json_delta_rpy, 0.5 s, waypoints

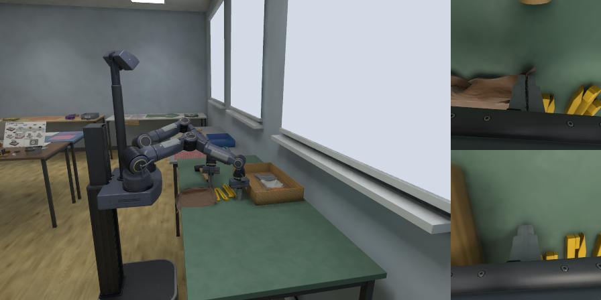R 621 -153 17, 0 0 -100, -100 -9 0, 0. L 485 76 21, -9 -34 -94, 99 1 -10, 2. Base. Camera 260 -1587 688, 19 95 -25, 98 -19 0

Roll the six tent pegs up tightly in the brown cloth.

{"right": {"position": {"x": -1.2, "y": 10.4, "z": -0.5}}, "left": {"position": {"x": -0.2, "y": -0.3, "z": 0.5}, "rotation": {"roll": -0.2, "pitch": -0.3, "yaw": 0.3}, "grip": 0.00}, "base": {"forward": -0.9, "left": -0.1, "turn_left": 0.0}}
